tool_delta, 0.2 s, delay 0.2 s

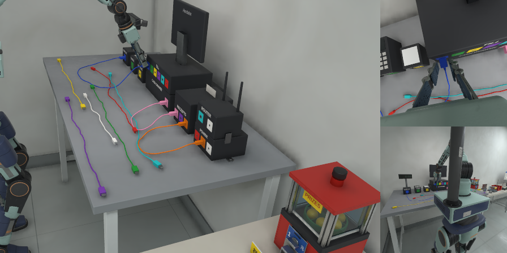R -180 551 1710, 39 90 20, 43 1 -90, 32. Base. Camera 1547, 4 46 89, 100 -8 0

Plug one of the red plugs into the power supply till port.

R499500477499500503500
